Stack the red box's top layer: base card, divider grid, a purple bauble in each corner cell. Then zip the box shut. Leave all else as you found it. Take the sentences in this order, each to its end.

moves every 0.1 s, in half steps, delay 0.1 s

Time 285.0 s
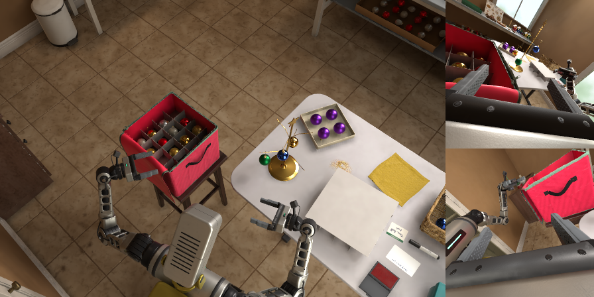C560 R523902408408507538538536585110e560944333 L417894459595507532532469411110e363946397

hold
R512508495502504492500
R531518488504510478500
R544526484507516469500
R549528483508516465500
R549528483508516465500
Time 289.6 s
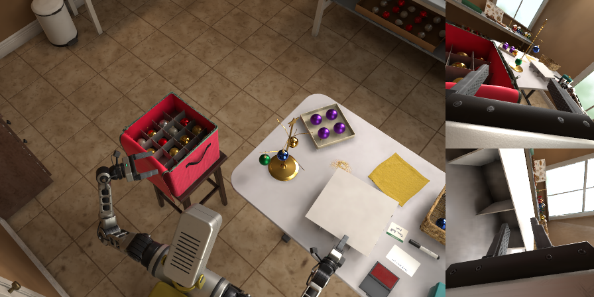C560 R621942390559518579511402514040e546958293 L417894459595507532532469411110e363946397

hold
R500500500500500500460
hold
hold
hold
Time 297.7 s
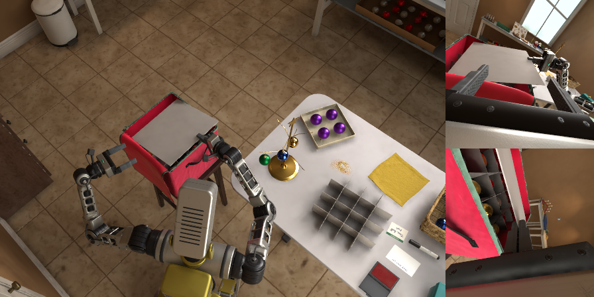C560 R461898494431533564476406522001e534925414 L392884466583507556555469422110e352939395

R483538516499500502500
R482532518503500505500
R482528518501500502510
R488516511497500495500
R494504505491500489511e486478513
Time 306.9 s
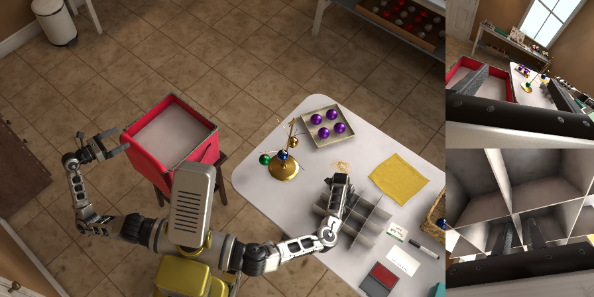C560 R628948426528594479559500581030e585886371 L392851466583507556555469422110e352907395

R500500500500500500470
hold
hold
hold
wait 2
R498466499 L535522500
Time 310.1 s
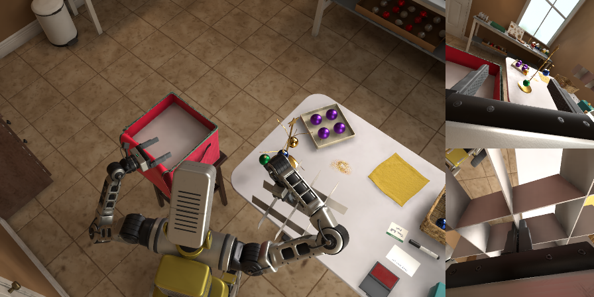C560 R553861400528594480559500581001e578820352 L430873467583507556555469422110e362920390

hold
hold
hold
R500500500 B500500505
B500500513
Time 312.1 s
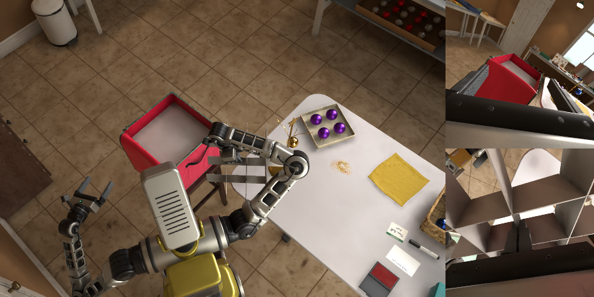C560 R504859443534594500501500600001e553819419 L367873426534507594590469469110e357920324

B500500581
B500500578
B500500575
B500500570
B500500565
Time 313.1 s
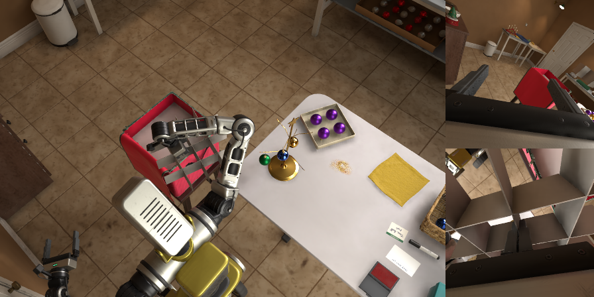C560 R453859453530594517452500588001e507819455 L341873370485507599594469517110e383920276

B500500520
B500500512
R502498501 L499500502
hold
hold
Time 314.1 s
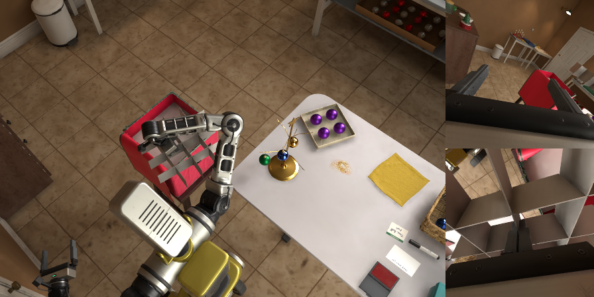C560 R444863459529594519444501583001e498821460 L340873362478507597592469523110e388920272

R466544586501488498500
R464544585501488496500
R464544587501488496500
R464542587501486496500
R466544586501486496500
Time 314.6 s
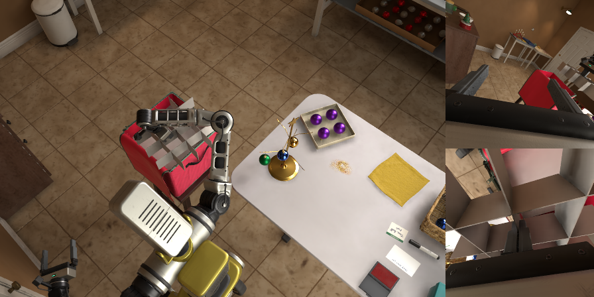C560 R435875482530593522435503576001e490826465 L340873363478507597592469523110e388920272

R464544585501488496500e453514509
R464544587501488498500
R465540582502488499500e452532513
R478526552502492499500e470528510
Re490512505
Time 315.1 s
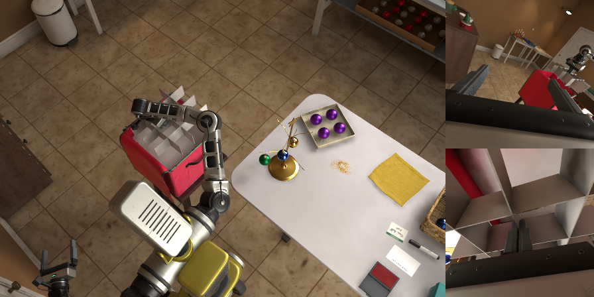C560 R426886504531592525428506569001e478832469 L340873362478507597592469523110e388920272

hold
hold
R499526502501500498500
R499552502
R502560501501500496500
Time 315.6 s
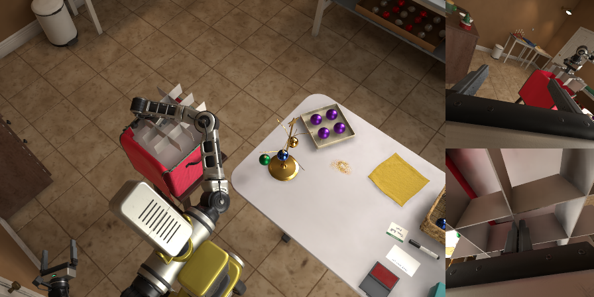C560 R424889507531592526427505568001e476835470 L340873362478507597592469523110e388919272

R500550500e499530510
R500538500e499528510
R500528500
R494514498
R486506498
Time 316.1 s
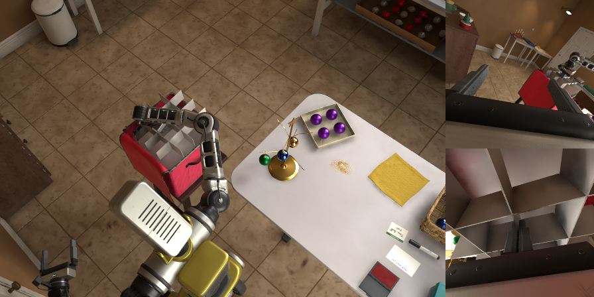C560 R425901507532591526427506568001e475841472 L340873363478507597592469523110e388919272

R482502497
R484502497
R489508501500500506500
R496514501501500511500
R502520501500498513500
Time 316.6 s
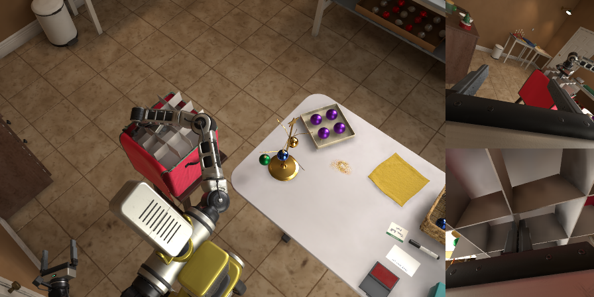C560 R422903506532591526427506568001e473841472 L340873362478507597592469523110e388919272

R502524501498498514500
R503538503e522530511
R505554506
R507564506494498505500
R507562504493498504500
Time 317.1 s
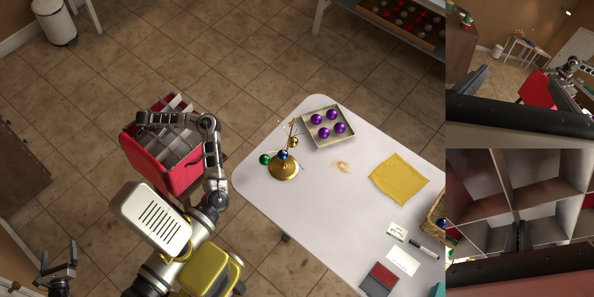C560 R422909506525592529427498568002e477846473 L340873362478507597592469523110e388920271

R507574504
R507582504491500502519
R498508508498500499504
hold
hold
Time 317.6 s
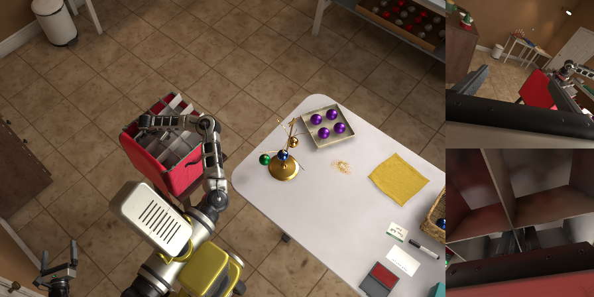C560 R422916507526593527427501569003e477849474 L340873363478507597592469523110e388920272

hold
hold
hold
R499500502500500500497
hold
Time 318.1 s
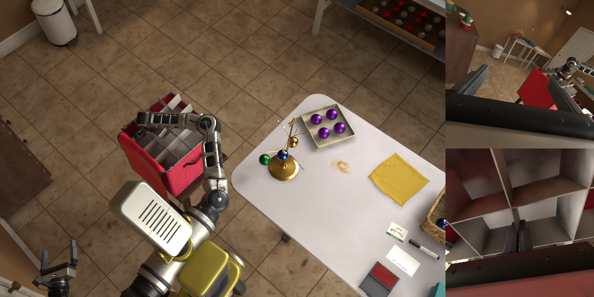C560 R422911507524593528427498568002e477847474 L340873362478507597592469523110e388920272

hold
hold
hold
hold
hold
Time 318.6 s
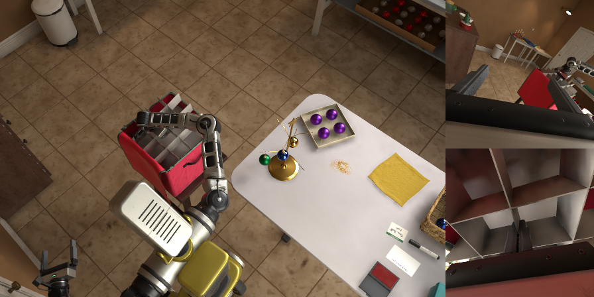C560 R422911507524593528427498569001e477847474 L340873362478507597592469523110e388920272

hold
hold
hold
hold
hold
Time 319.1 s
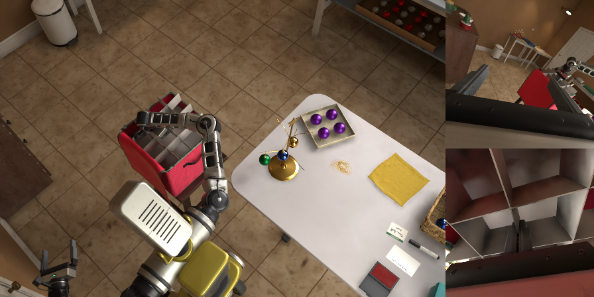C560 R422911507524593528427498569001e477847474 L340873362478507597592469523110e388920272

hold
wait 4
R499486502496498505500
R500472500491498510500
R497464497488498513500
R495464494488498513500
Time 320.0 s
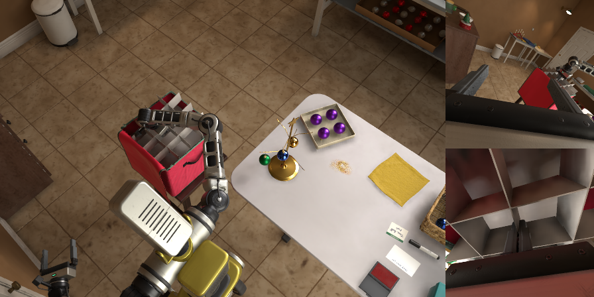C560 R422909507520595524427498569001e479847474 L340873363478507597592469523110e388920272

R495480496491498508500
R498500499495500503500
R500514500496500501500
R502520501493500502500
R503520503493500504500
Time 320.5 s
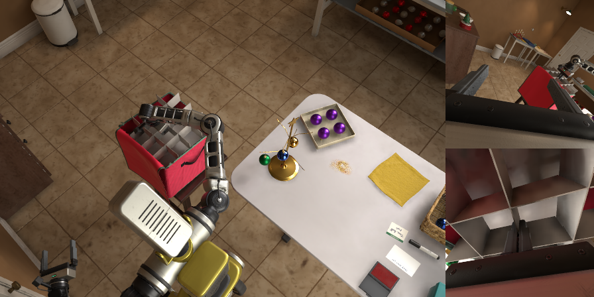C560 R421906506516597519427498568001e481847474 L340873362478507597592469523110e388919271

hold
hold
hold
hold
hold
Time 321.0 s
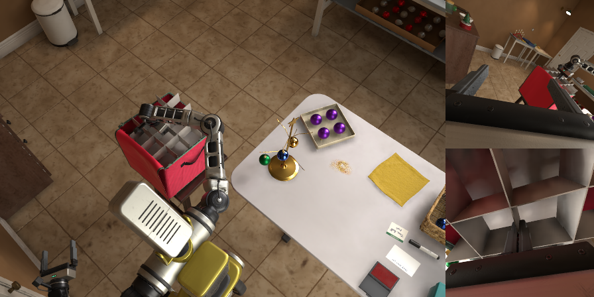C560 R420906506515597518427498568001e481847474 L340873362478507597592469523110e388920272

hold
R508518507
R508516507498500501500
R505510504501498498500
R506506502506498495500
R506506502508498494500
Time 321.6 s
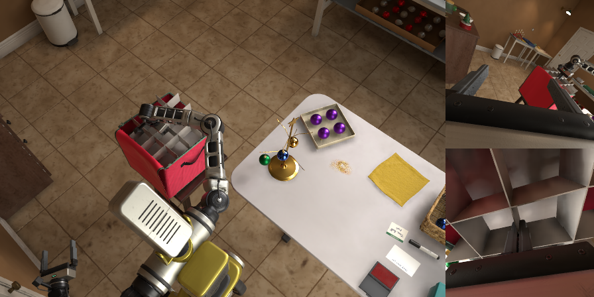C560 R420907506515597519427498568001e481847474 L340873362478507597592469523110e388920272

R508506500508498494500
R507504498506498495500
R506498500506500495500
R506500500504500495500
R504500499504500495500
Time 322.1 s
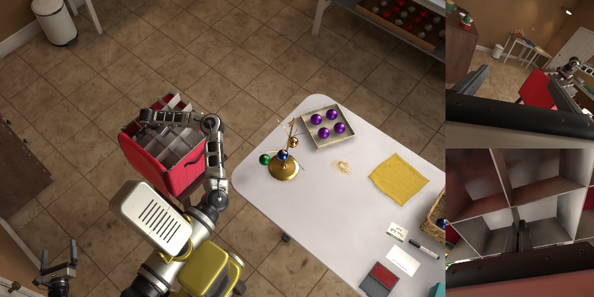C560 R422910506519595525426497567001e481847474 L340873363478507597592469523110e388919272

R502498499503500497500
R502496499503500497500
R504492501506500495500
R505488504506500493500
R505488504507502492500
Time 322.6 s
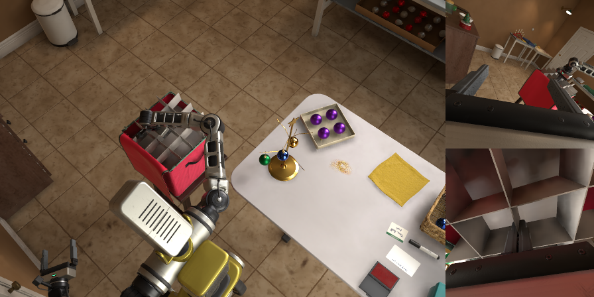C560 R423910507521594527426497567001e481847474 L340873363478507597592469523110e388920272

hold
hold
R500494500504500495500
hold
hold
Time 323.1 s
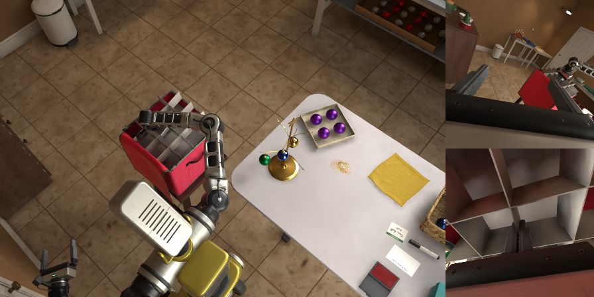C560 R423910507522593528426497567001e480847474 L340873363478507597592469523110e388920272

hold
hold
hold
hold
R505498504501500496500
R510506509498500501519
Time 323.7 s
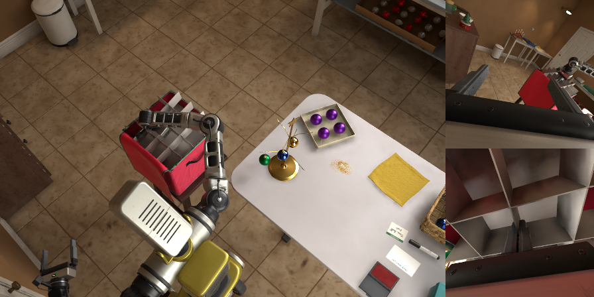C560 R423910507522593528426497567001e480847474 L340873363478507597592469523110e388920272

R510506509
hold
hold
R499496498
R491462489e495478494
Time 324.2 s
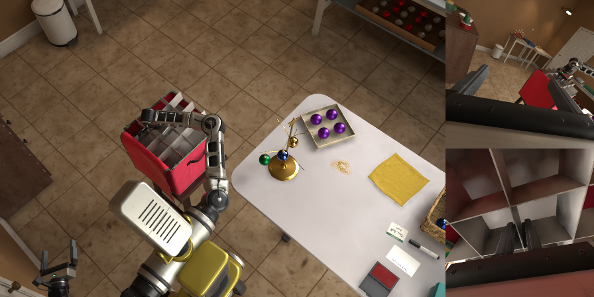C560 R425910509522594527426498567020e482848474 L340873362478507597592469523110e388920272

R488426484e494466492
R505420504e507470492
R533436535502500499500
R558460563503500497500
R571476577503498497500
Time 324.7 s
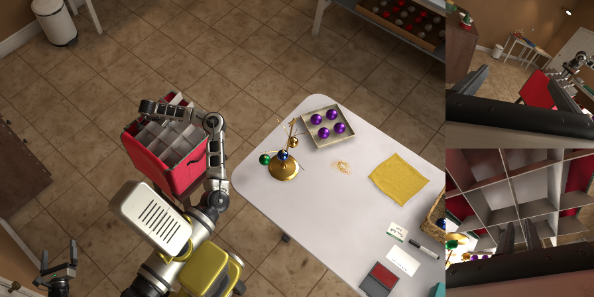C560 R428894512522593528426497567020e483842473 L340873362478507597592469523110e388920272

R576488583503498497500
R574498582503498497500
R560524566503500497500
R542552548
R526560531
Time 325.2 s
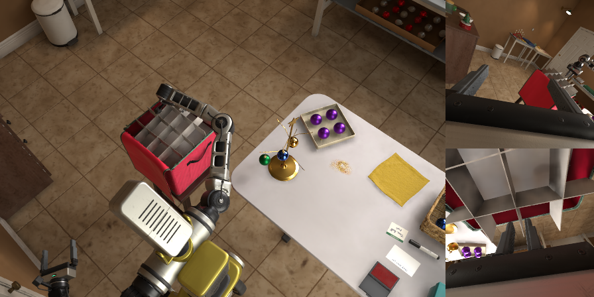C560 R446895531524592530425498566020e491845473 L340873362478507597592469523110e388919272

R515550519
R506526508
R501508502
hold
R500500500500500500480
hold
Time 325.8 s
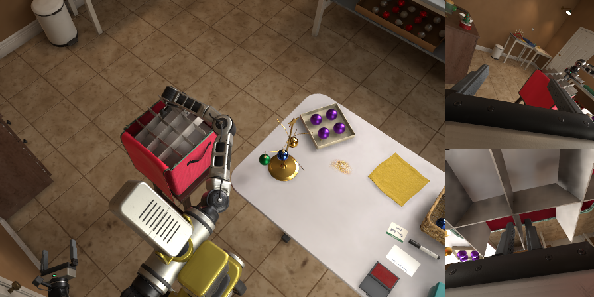C560 R448904535524592531425498566020e492850474 L340873362478507597592469523110e388919272

hold
hold
hold
R500506500499498502500
R500510500497498503500
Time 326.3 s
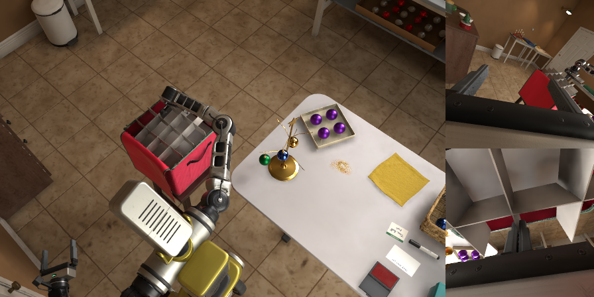C560 R449904535525592531425498567001e492849474 L340873363478507597592469523110e388919272

R500516500
R499520502494498505500
R499524502494498507500
R499528502492498506500
R499534502490498505500
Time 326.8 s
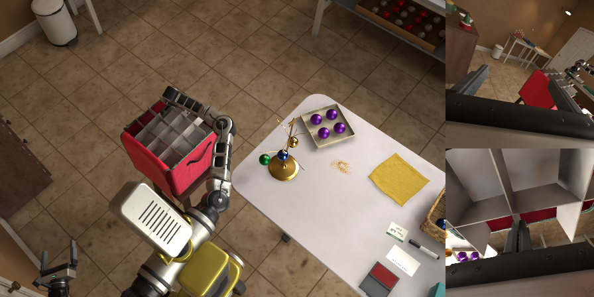C560 R449904535523593530425497566001e492850474 L340873362478507597592469523110e388919272

R501538502490498505500
R501538502490498505500
hold
hold
R499518504498498501500
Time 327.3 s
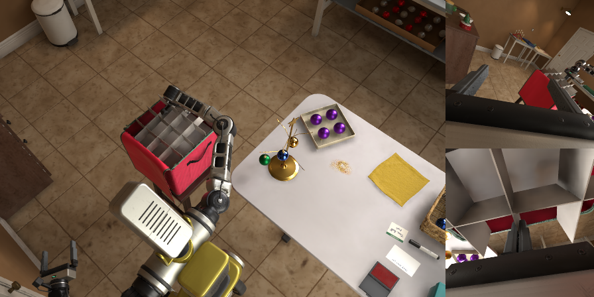C560 R449905535521593529425496566001e493850474 L340873362478506597592469523110e388920272

R497500503502498499500
R498486501506498495500
R496476501508498494500
R498476499
R500484500
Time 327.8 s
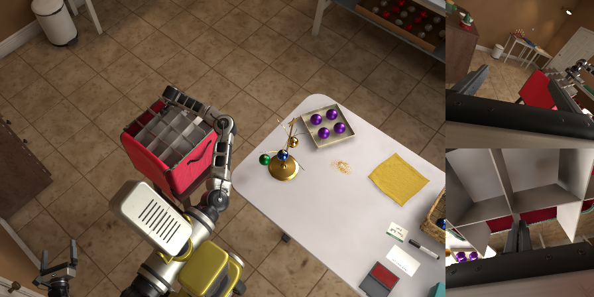C560 R448902535523592532425496566001e493850474 L340873363478507597592469523110e388920272

hold
hold
hold
hold
R501494498501500498500
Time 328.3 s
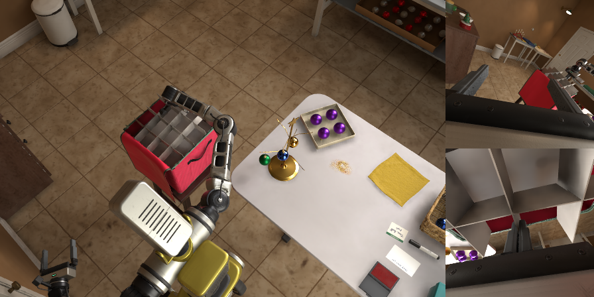C560 R448902535523592532425496565001e493849474 L340873363478507597592469523110e388919272

hold
hold
R499500498500500500500 L530510534497506503490
R497504497499500502500 L559518570496512507480
R495510496498500501500 L573522586495516509500
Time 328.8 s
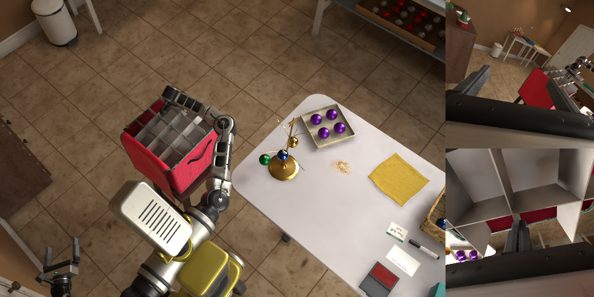C560 R448902535523592533425495566001e493849474 L344874368481508598593471521091e387919272

R493514494496498501500 L573522584495516509490
R492514493497498503500 L571522584496516507500
R493514494497498503521 L573522584496516507490e475518563
L573522586493518508500e478522575
R497498497 L573522586493518508490
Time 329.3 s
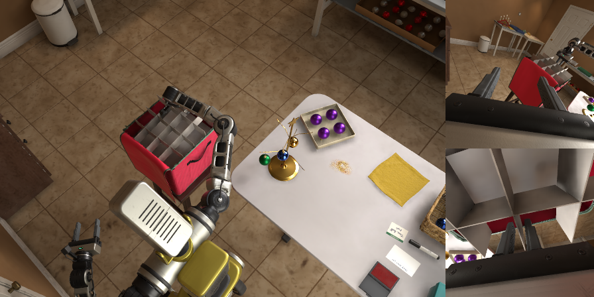C560 R447904534520593530424495565022e493850474 L363880390494512599597479508070e381922282

R493464489 L573522586493516508500
R483432472 L573522584496516507490
R473432444494500505500 L573522584496516507500
R467454421486500511500 L573522584493516508490
R464482404478500517500 L573522586493516508500
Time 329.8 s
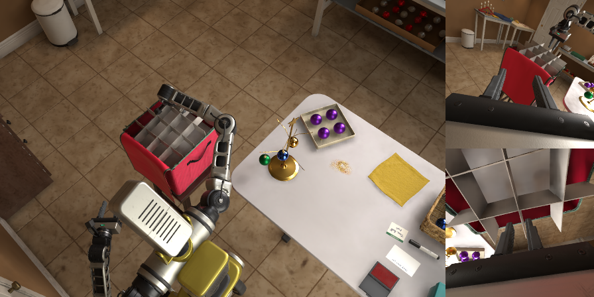C560 R442892526518594528424495565022e494847473 L382886413508517598599486495040e379927305

R461502392475498520500 L573522586495516509490
R462512389475498520500 L573524584495516509500
R461512386473498519500 L573522584493516508490
R459512386473498521500 L571522584493516508500
R460514388473498519500e518506497 L571524584493516508490
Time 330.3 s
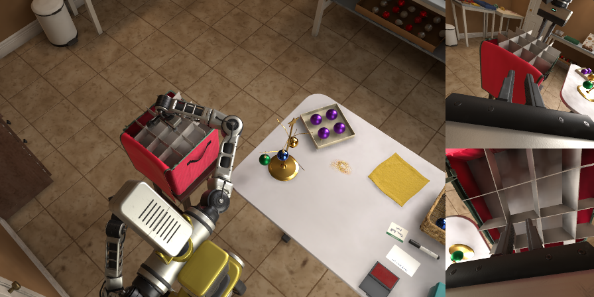C560 R432892498501600508423495564022e500848473 L401892435520523595598493481020e382927327

R459530400478500517500 L571524584496516507500
R460546417484500512500 L571522586496516507490
R475538451489500507500 L571522586493518508500
R491516481 L568520579493516508500
L544514549
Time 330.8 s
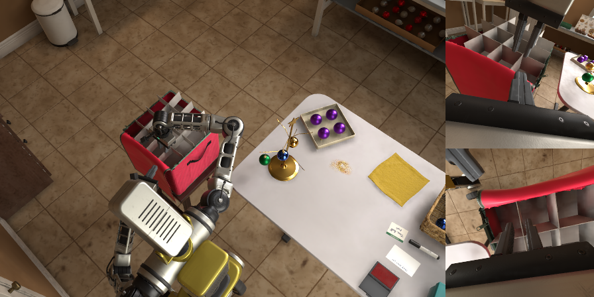C560 R424900478490599495424495564022e501851473 L419898458532530590594499466000e387922347

L518506518499504502500
hold
hold
R498536501 L508516517
R496568501 L515534534500498500500
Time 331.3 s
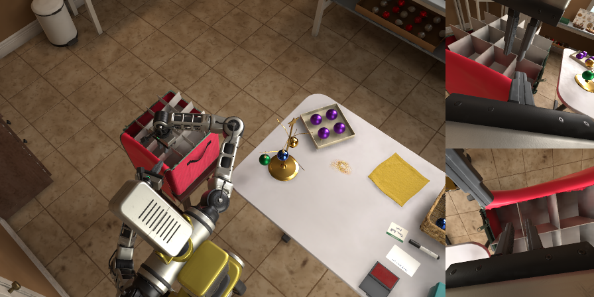C560 R424900478489599494424495564022e501851473 L423899462534531589593500464000e389919353

R498572499 L516542532
R498552499500500500478 L509538517
R498528499 L502534507
L501542502
R500502500498498501500 L501544502
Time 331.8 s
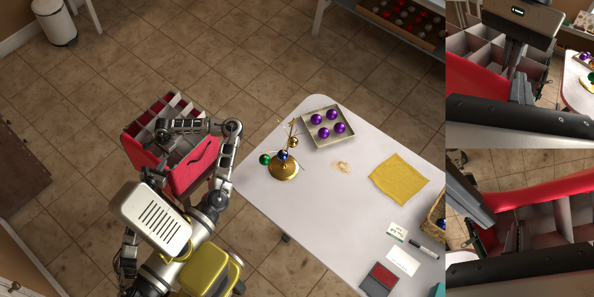C560 R423913478489599494424495565001e500854474 L426905467534528590593501465000e392919354

R500494500495498503500
R500486500493498504500
R498478499490496505500
R500478500490498505500
R499480502493498504500
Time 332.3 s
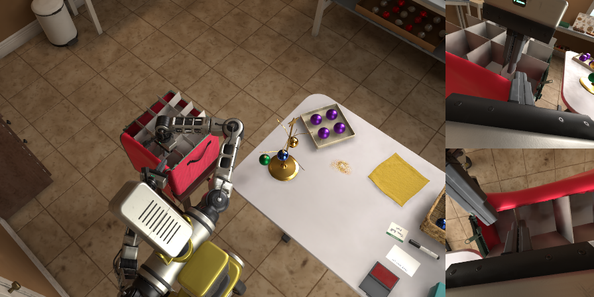C560 R423910477487599490424497565001e501854473 L426905467533526591594502465000e393920353

R499478502493498504500
R499480502493498504500
R499488502
hold
hold
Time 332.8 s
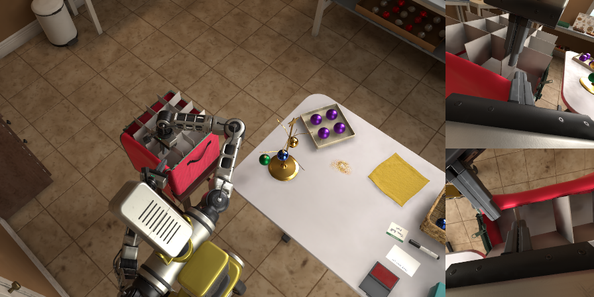C560 R423906477484598485424498565001e503854473 L426905467533526591594502465000e393920353

hold
R501506504495498503500 L500524500
R501512504493498504500 L498502493
R501520504493500502500 L490490470
R499524502 L478478441
R500532500e500500500 L469474422
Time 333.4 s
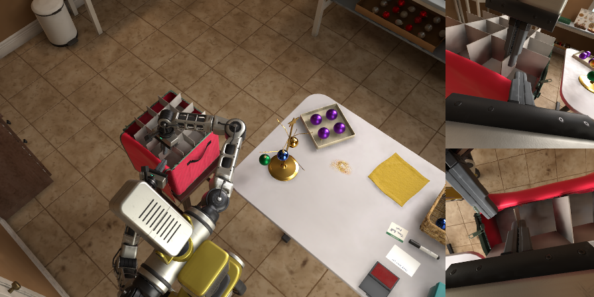C560 R423908478483597481424499565001e503856473 L425905465534530589593501465000e391920353

R502540501500498500500 L471480423
R499540502 L482490449
R499536502
R499530502 L499498498
R500524500
